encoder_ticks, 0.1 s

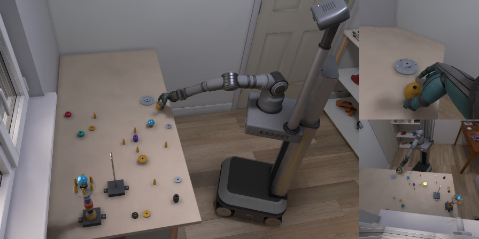R joints -25 77 -33 64 -20 13 119, 698 -2 33, 45 21 -87, 42 -91 0, 42, tips 13 2 104, 13 76 105, 5 37 63. Torso joints 573. Base. Camera 330 1521 1453, 11 -70 -70, -98 -20 5
1767,2922,1669,2776,1816,2201,3397,42,13,2,104,13,76,105,5,37,63,573,0,0,2048

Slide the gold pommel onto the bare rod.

1772,2966,1660,2742,1824,2191,3412,34,13,7,104,13,70,105,5,37,63,573,0,0,2048
